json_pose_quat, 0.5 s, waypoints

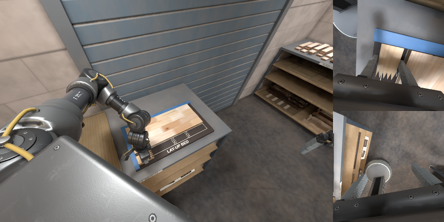R 506 -331 338, 0 0 -100, 0 -100 0, 110. L 313 283 43, 0 0 -100, 55 84 0, 51. Base. Head 29 49. Camera 119 37 749, 58 32 -75, 48 -88 0
{"right": {"position": [0.506, -0.331, 0.338], "rotation": [0.000, -1.000, 0.000, 0.000], "gripper": 0.110}, "left": {"position": [0.313, 0.283, 0.043], "rotation": [0.001, 0.285, 0.958, 0.001], "gripper": 0.051}, "base": [0.000, 0.000, 0.000], "head": [0.502, 0.847]}

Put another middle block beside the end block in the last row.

{"right": {"position": [0.506, -0.330, 0.340]}, "left": {"position": [0.311, 0.287, 0.061], "rotation": [0.001, 0.285, 0.959, 0.000], "gripper": 0.054}, "head": [0.496, 0.848]}
